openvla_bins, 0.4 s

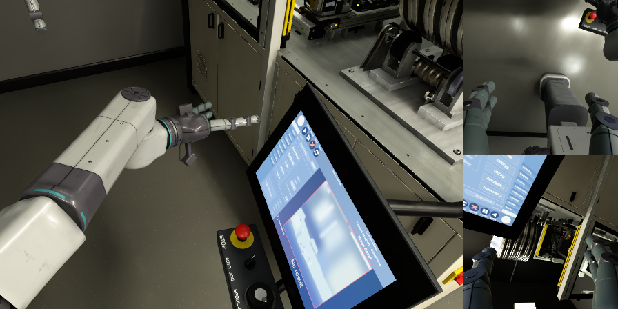R -8 -88 759, 71 -29 64, -70 -22 68, 126, tips 0 -75 146, 12 74 147, -12 74 147. L -353 -266 615, -3 70 71, 43 65 -62, 126, tips 0 75 145, 12 -74 147, -12 -74 147. Camera 1627, 3 -70 -71

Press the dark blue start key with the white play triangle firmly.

119 127 123 128 128 128 255 128 128 128 128 128 128 128 128 128 130 128 129 128 128 128 255 128 128 128 128 128 128 128 128 128
